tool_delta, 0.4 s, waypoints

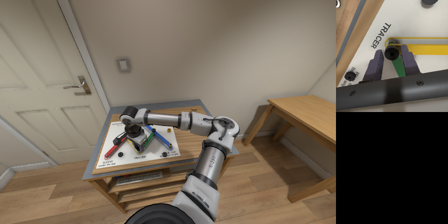R -155 523 353, 0 100 0, -84 0 54, 33. Base. Camera 1378, 0 62 79, 100 0 0

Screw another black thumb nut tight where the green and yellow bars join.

R501500500500500390486 B500500500
